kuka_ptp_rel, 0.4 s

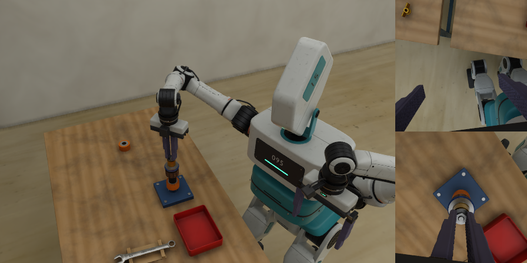R joints 139 68 -110 114 -64 106 21, 351 -328 207, 0 0 -100, -42 91 0, 16. L joints -2 133 44 115 -34 98 -132, 279 247 299, 0 0 -100, 0 -100 0, 128. Torso joints 275. Base. Camera 924 501 1129, -50 -59 -63, -76 65 0

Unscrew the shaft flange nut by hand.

R: PTP_REL {A1 -3.77, A2 0.30, A3 4.31, A4 -0.19, A5 -0.58, A6 1.32, A7 -45.07}
R: GRIP(9.0)
L: PTP_REL {A1 -0.02, A2 -0.04, A3 -0.04, A4 0.08, A5 -0.05, A6 -0.06, A7 0.01}
